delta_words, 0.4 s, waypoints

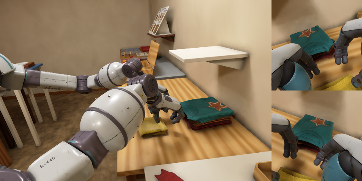R 106 419 617, -7 95 30, 99 3 13, 49, tips 21 23 153, 30 93 154, 6 93 154. L 88 421 709, 2 95 -31, -99 -3 -14, 49, tips 21 -23 153, 30 -93 155, 6 -93 154. Base. Camera 493, -3 40 92, 100 7 0

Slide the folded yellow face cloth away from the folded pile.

R left 7 up 35 near 5 cw 1 tipright 2 close 1t500500500i500500500m500500500 L left 10 up 36 away 5 cw 1 tipright 2 open 1t500500500i500500500m500499500
